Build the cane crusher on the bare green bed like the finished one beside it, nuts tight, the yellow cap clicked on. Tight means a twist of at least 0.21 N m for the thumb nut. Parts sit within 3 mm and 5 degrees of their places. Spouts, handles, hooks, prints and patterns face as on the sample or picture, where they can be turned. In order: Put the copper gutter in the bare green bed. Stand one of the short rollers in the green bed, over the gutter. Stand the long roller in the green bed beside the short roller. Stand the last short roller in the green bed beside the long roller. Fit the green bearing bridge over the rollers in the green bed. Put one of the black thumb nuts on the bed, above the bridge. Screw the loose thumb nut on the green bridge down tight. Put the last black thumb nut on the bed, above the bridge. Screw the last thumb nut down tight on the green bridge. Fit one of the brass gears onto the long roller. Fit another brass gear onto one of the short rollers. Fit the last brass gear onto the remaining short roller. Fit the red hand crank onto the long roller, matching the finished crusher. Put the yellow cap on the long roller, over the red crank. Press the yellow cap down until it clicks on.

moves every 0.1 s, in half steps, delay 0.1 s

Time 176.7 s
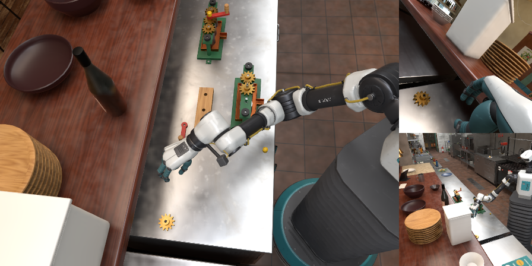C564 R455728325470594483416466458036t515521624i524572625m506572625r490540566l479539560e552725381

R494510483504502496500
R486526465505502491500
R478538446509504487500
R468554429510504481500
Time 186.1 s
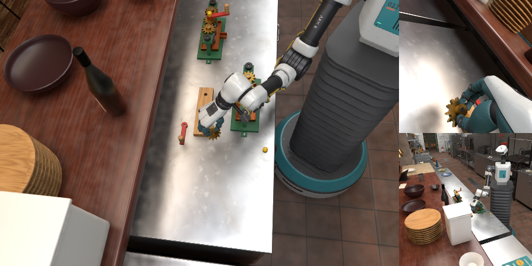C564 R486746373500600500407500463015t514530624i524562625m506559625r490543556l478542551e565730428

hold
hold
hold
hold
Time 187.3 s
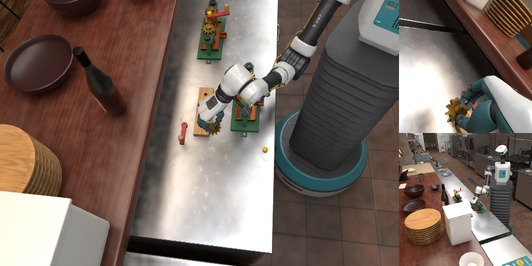C564 R487734374500600500407500463015t514530624i524562625m506559625r490543556l478542551e562727426

R572452557498504500500
R585474565500506500500
R588484567500506500500
R588492567500504500500
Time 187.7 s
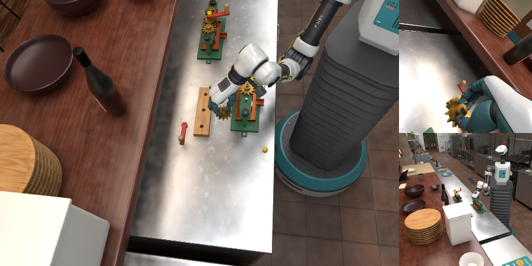C564 R501726385499600499406499466015t514530624i524562625m506559625r490543556l478542551e570733430

R581496564500504500500
R570504553500504500500
R555510540
R533516525
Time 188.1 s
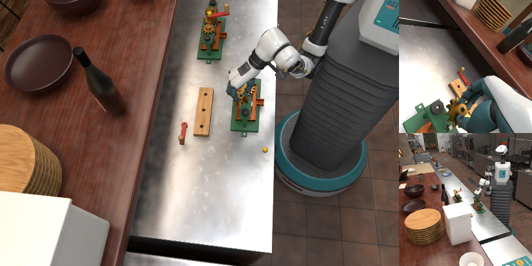C564 R516726397498600498405498469015t514530624i524562625m506559625r490543556l478542551e582738434

R515516510
R504512502
hold
hold
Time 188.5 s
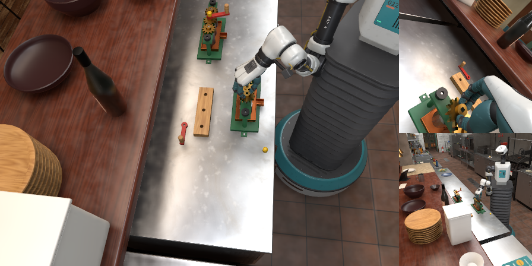C564 R518729399499600499405498469015t514530624i524562625m506559625r490543556l478542551e585740436

hold
R504498498502502502500
R504500496504502502500
R504502496
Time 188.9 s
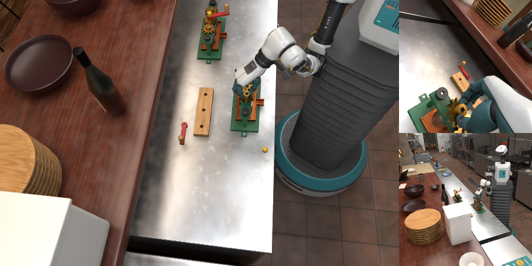C564 R518730399498600500405498470015t514530624i524562625m506559625r490543556l478542551e586739435

R502504496
R502506498502500502500
R502506500
hold
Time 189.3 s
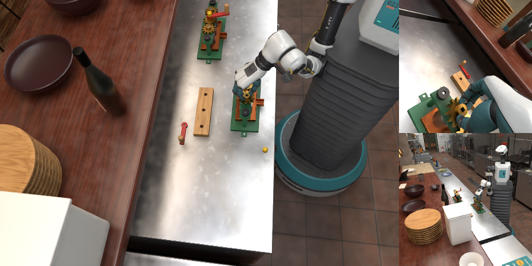C564 R518731398498600501405498470015t514530624i524562625m506559625r490543556l478542551e588740435

hold
Rt502520494
hold
hold
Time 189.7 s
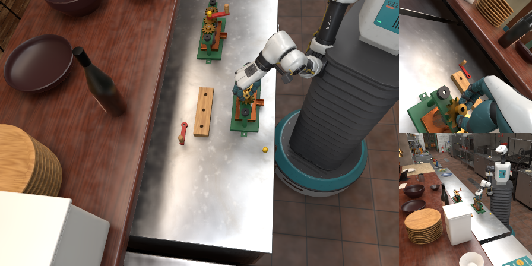C564 R518732398498600502405498470015t514530624i524562625m506559625r490543556l478542551e588740435

R502500500
R502504500498498500500
R502512500
R502514500
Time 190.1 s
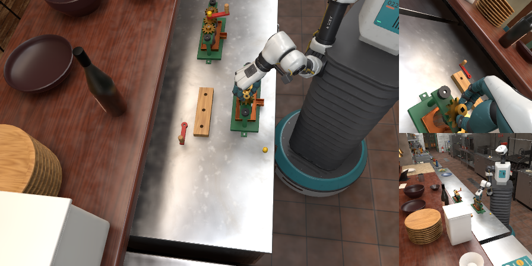C564 R518733398498600501405498469015t514530624i524562625m506559625r490543556l478542551e588740437

R502516500
R502512500
hold
hold
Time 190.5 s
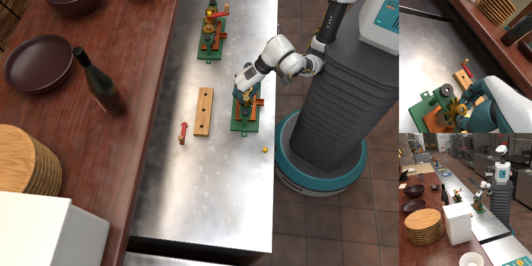C564 R518736398498600501405498469015t515530624i524562625m506559625r490543556l478542551e590741439

hold
hold
hold
hold
hold
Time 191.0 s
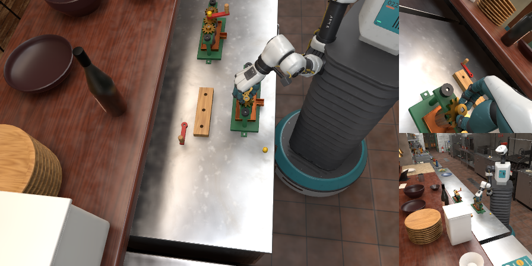C564 R518736398498600501405498469015t515530624i524562625m506559625r490543556l478542551e590741439

R502498500t501517495i499490497m500492497
Rt500507499i500496499m500497499
Rt500499500i500501500m500501500
Rt500497500i499503500m500503500
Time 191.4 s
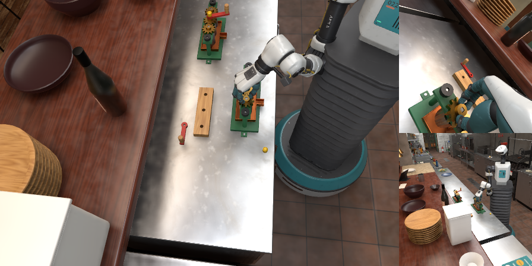C564 R518736398498600501405498469017t515529625i524563626m506560625r490543556l478542551e589741439

Rt500495500i499505500m500504500
Rt500493500i499507500m500510500r500499502l500499501
Ri500505500m500508500r500498506l501498505
Rt500495500r500498504l500498504
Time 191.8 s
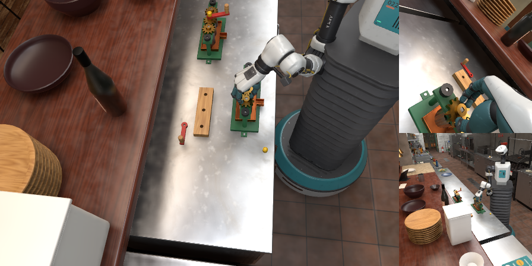C564 R518736398498600501405498469031t515523624i523570626m506569625r490542558l478541552e589741439

Rr500497504l501498506
Rt501498500r500498504
Rl501500504
hold
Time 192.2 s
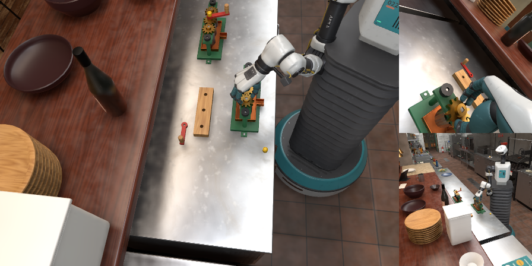C564 R518736398498600501405498469034t515521624i524570626m506570625r490539564l479539558e589741439

Rt501500500r500500502l500500501
Rr500501501
R504492498t500501500r500501501
R504484498r500501501
R493474495500498500500i500501500m500501500
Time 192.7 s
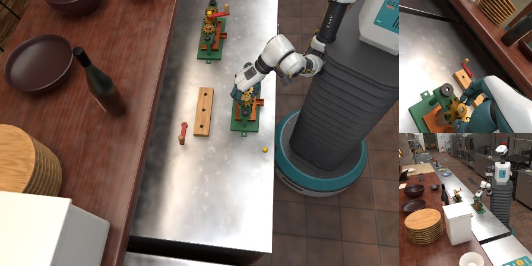C564 R518735398498600501405498469034t515522624i524570626m506570625r490540566l478539560e589741438

R477466490500494500500
R452466481500486500500
R424474468500478500500
R403482460500474498500
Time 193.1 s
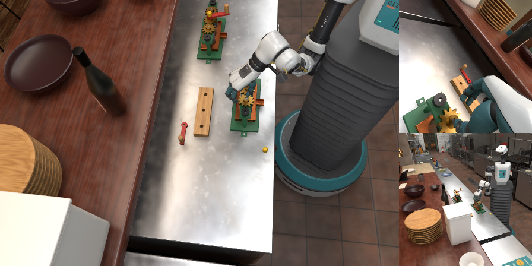C564 R509730395498600501408498461034t515522624i524571626m506571625r490540566l478539560e575738439

R395486455500472498500
R394490453500470500500
R394492453498470500500
R395496455498470500500
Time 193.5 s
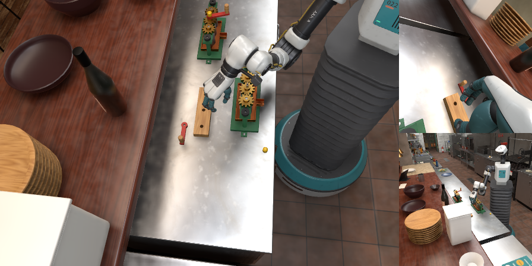C564 R488728386499600501418500443034t515522624i524571626m506571625r490540566l478539560e554729442

R395498455498470500500
R395506455498470500500
R399516456498470502500
R407532460498474502500
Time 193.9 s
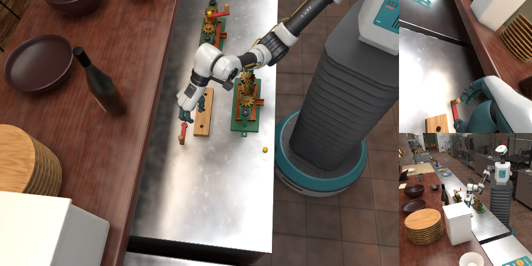C564 R464731376501600501433501426034t515522624i524571626m506571625r490540566l478539560e541716436

R424558468498478502500
R447576475498484502500
R472582487
R489568493498496502500
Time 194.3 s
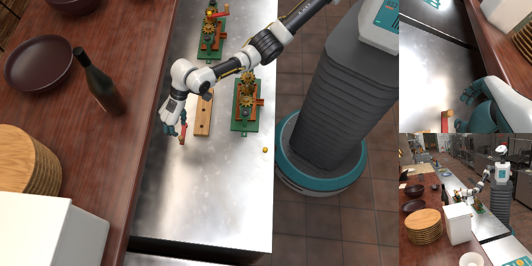C564 R454743372501600500439501420034t515522624i524571626m506571625r490540566l478539560e537707430

R500550498
R504526498
R506512499
hold
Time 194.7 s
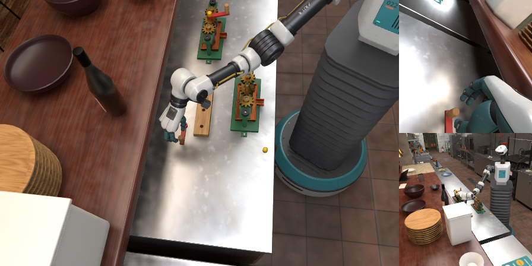C564 R454751372500600500440500420034t515522624i524571626m506571625r490540566l478539560e537707429

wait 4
R504494500
hold
R504494502
hold
hold
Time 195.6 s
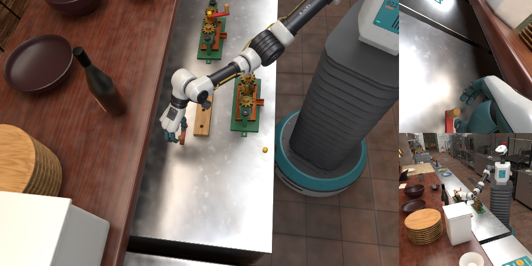C564 R454751372500600500440500420034t515522624i524571626m506571625r490540566l478539560e538708429

hold
R502504500
R504514498
R504526498502498502500
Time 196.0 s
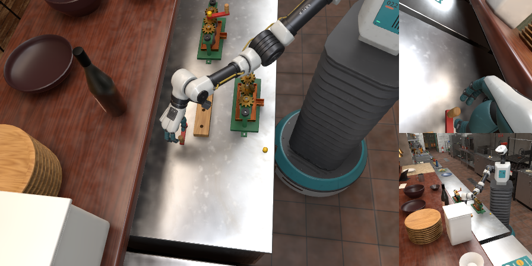C564 R454752372500600500440500420034t515522624i524571626m506571625r490540566l478539560e538708429

R504532500
R502530500500500500500
R502522502
R504510502
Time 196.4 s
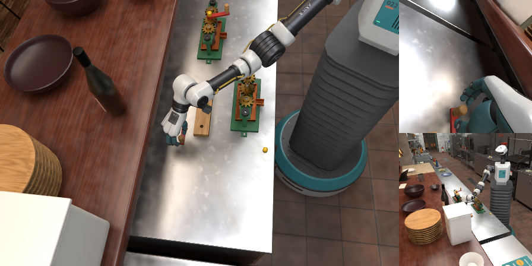C564 R454759372500600500441500420034t515522624i524571626m506571625r490540566l478539560e538707428

hold
R504496500
Rt500505500i500494500m500495500
hold
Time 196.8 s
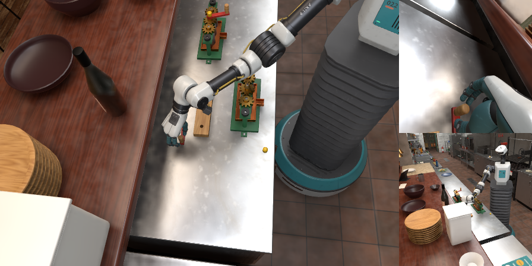C564 R454760372500600500440500420032t515523624i524570626m506570625r490540566l478539560e538707428

Rt500505500i500494500m500495500
Rt500504500i500494500m500495500
Rt500504500i500494500m500495500
Rt500504500i500494500m500495500
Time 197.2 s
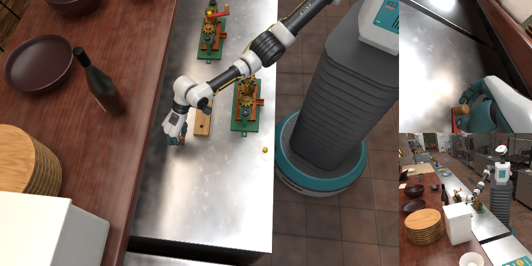C564 R454760372500600500440500420018t515529624i524561626m506563625r490540566l478539560e538707428

Rt500504500i500494500m500495500
Rt500499500i500499500m500495500
Rm500495500
Rm500495500
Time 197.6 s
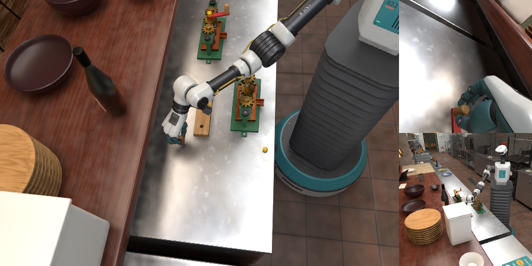C564 R454760372500600500440500420015t515529625i524559626m506557626r490540566l478539560e538707428

Rt500506499i499495499m500499499
Rt501514497i499492498m500497498r500500498l501500498
Ri499493498r500500497
Rt501514496i499492497m500496498r500500497l501500497
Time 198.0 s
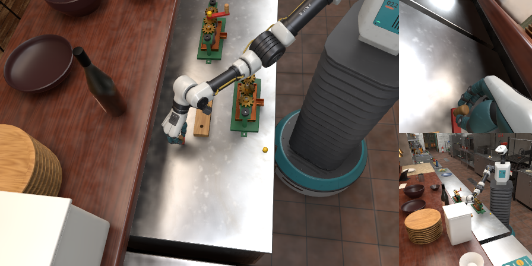C564 R454760372500600500440500420011t515531624i524558626m506556625r490540564l479539558e538707428

Rt501515495i498491496m500494497r500500497
Rt502516495r500500497l501500497
Ri498490497r500500497
Rr500500497l500500498
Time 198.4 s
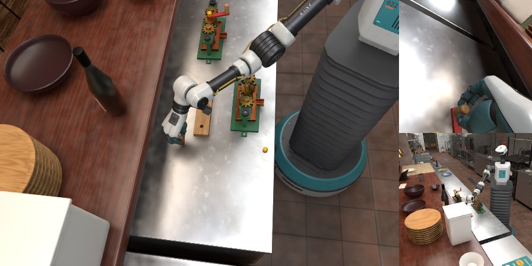C564 R454760372500600500440500420011t515531624i524558626m506556625r490540561l480539555e538707428

R504490502r500500497l500500498
R504480502
R502462502r500501498l500501498
R504442502
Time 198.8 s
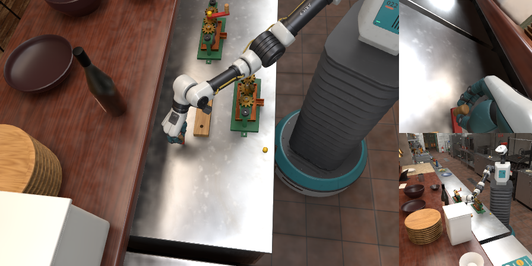C564 R454757372500600500440500420010t515531624i525557626m506556625r491540558l479539553e538708429

R506418501500498500500t503517495i497490496
R512398503500494500500t503519493i497489495m499493496r499501499l500501499
R521384508500490500500t503521493i497487495m499492496
R532384515502484500500t504522492i497487495r499501499l500501499
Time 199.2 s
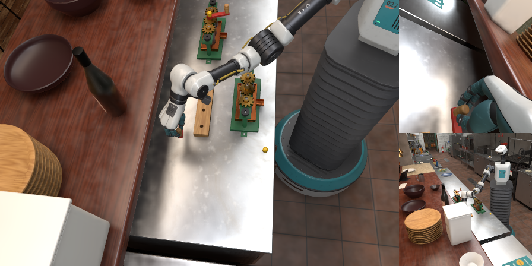C564 R455739372500600500443500418010t515532624i525558626m506555624r490541557l478541551e536707431

R545394521502476500500r500502499
R559408526502468500500l500501500
R568430531502462500500
R572450535502460500500
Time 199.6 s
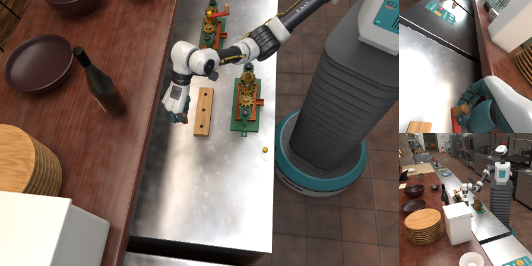C564 R465721377499600501460500408010t515532624i524558626m505555624r490543556l478542551e534708437

R572470535502458498500
R572482535502458498500
R570488533502458498500i497486494
R572492533502458500500
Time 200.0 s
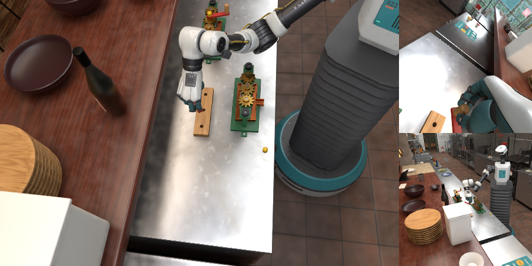C564 R479717384498600502487502401009t515532624i525558626m505555624r490543556l478542551e533711448

R572494533500458500500
R574494534500460498500
R572494535502460498500
R572494535502460498500
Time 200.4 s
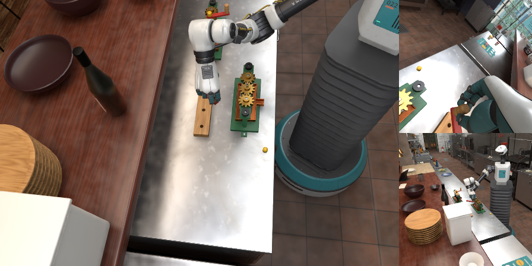C564 R493716391497600502515502401009t515532624i525558626m505554624r490543556l478542551e533711461

R572496533502458498500i496485494m500494497
R572496533500458498500
R572496533500458500500
R572496533500460500500
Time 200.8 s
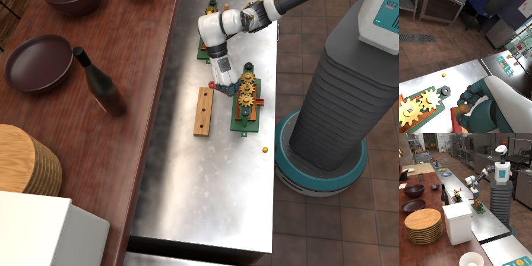C564 R508716398496600502545503411009t515532624i526558626m505554624r490543556l478542551e532709473

R572496533500460500500
R572496533500460498500
R572496533502460498500
R570496533502460500500
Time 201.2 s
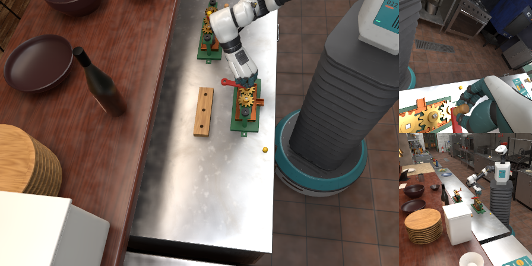C564 R520716404496600501565504424009t515532624i526558626m505554624r490543556l478542551e532704483

R570498533500460500500i495484493
R570498531500460500500
R563500527500464498500
R555504524502468500500m500495498
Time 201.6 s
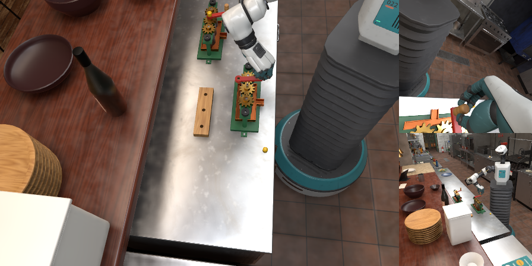C564 R533716411495600500583504444009t515532624i525558626m505554624r490543556l478542551e532699490

R538510516502478500500
R521516508500488500500
R508514501
hold
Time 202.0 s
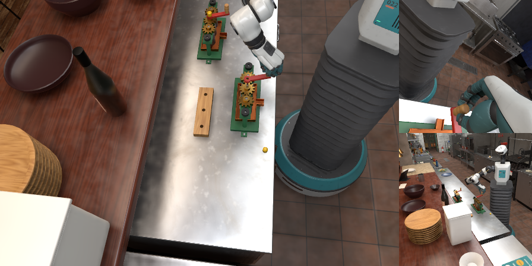C564 R538719413495600500588505453009t515532624i525558626m505554624r490543556l478542551e533699493

R502500498
hold
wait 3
R502498496
R499498494
